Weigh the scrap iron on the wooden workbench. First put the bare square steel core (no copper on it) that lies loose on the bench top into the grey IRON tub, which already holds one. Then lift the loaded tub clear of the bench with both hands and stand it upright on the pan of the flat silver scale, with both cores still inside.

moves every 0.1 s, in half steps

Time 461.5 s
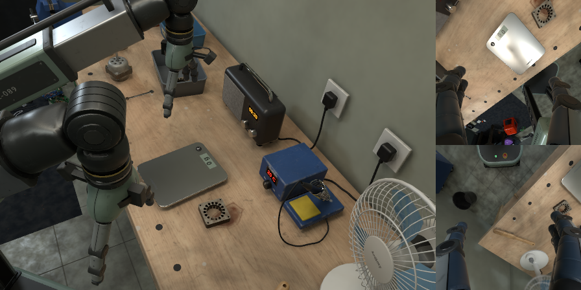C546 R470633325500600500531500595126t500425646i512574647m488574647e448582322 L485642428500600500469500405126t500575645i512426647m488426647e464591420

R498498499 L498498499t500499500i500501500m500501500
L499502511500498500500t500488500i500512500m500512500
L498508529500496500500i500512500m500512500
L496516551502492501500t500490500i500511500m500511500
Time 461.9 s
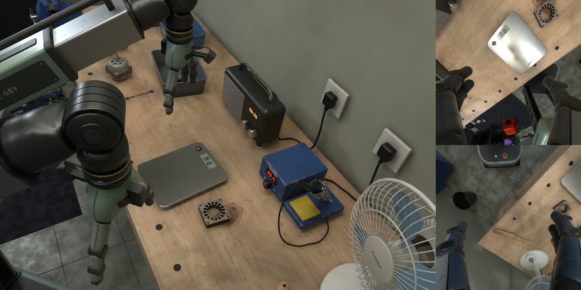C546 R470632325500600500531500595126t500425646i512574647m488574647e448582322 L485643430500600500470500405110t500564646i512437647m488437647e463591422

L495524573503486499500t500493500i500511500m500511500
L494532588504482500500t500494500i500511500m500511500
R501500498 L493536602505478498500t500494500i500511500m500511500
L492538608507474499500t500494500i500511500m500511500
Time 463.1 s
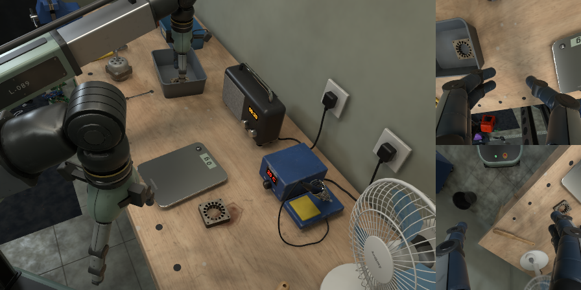C546 R470633325500600500531500595126t500425646i512574647m488574647e448582322 L482662481498600509515509402044t500535646i512473647m488473647e464605459

L491548605507472499500t500496499i500504499m500504499
L493556602506476501500t500487497i500512497m500512497
L494564596504480500500t500496500i500503500m500503500
L494572584t500485497i500509498m500509498
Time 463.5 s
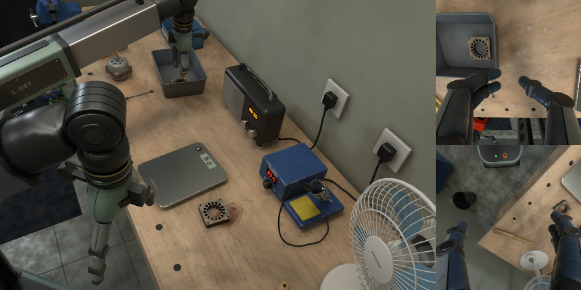C546 R470633325500600500531500595126t500425646i512574647m488574647e448582322 L482670496496599511527511404027t500525644i512481645m488481645e465613473

L496576569503492499500t500501502i500494502m500494502
L495570550
R499498497 L497562530t500506502
L497544514
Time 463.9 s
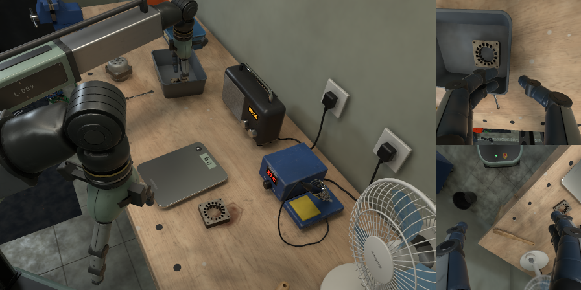C546 R470633325500600500531500595126t500425646i512574647m488574647e448582322 L481682506496599511531512406031t500525646i512476647m488476647e465623481

L500526504
hold
hold
L499498497
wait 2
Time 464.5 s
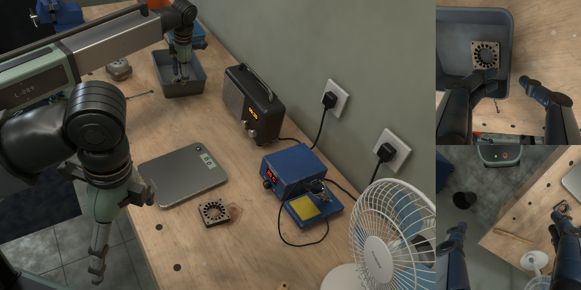C546 R470633325500600500531500595126t500425646i512574647m488574647e448582322 L481685506496599511531512406033t500526646i512475647m488475647e465626482

hold
L499494497
hold
hold
L499496497
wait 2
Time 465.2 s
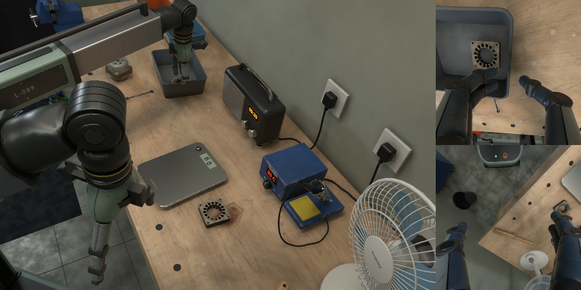C546 R470633325500600500531500595126t500425646i512574647m488574647e448582322 L481685506496599512531512406033t500526646i512475647m488475647e465626482

L498512499t500494500i500506500m500506500
L499528502
L498542503t500494500i500506500m500506500
L498548503t500494500i500506500m500506500
